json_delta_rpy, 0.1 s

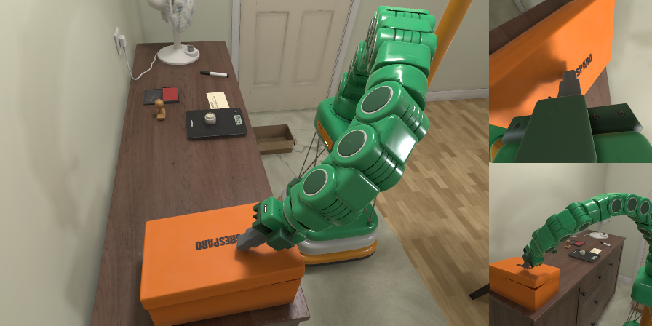R 597 596 179, 63 -15 -76, 74 -20 65, 0. Camera 680 931 734, -15 -70 -69, -98 17 4

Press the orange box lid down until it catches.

{"arm": {"position": {"x": -7.4, "y": 2.4, "z": -0.6}}}
